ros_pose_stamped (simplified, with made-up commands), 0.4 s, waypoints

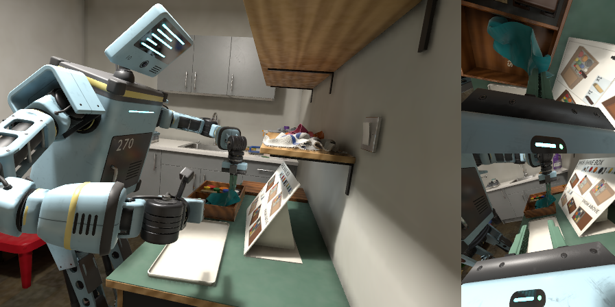R 407 -229 1021, -9 98 -17, 100 9 1, 39. L 445 270 927, -1 0 -100, 100 0 -1, 3. Base. Camera 613 -847 1259, -17 97 -15, 98 18 9
right_pose: {position: {x: 0.4070, y: -0.2287, z: 1.0205}, orientation: {x: -0.514, y: -0.567, z: -0.438, w: 0.472}}
right_gripper: {position: 0.0389}
left_pose: {position: {x: 0.4446, y: 0.2701, z: 0.9275}, orientation: {x: -0.706, y: -0.708, z: 0.002, w: 0.004}}
left_gripper: {position: 0.0027}
base: {forward: 0.0000, left: 0.0000, turn_left: 0.000}

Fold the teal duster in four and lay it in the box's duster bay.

right_pose: {position: {x: 0.4068, y: -0.2289, z: 1.0204}, orientation: {x: -0.514, y: -0.567, z: -0.438, w: 0.472}}
left_pose: {position: {x: 0.4475, y: 0.2704, z: 0.9256}, orientation: {x: -0.705, y: -0.709, z: 0.001, w: 0.003}}
left_gripper: {position: 0.0000}
base: {forward: 0.0001, left: -0.0002, turn_left: 0.000}
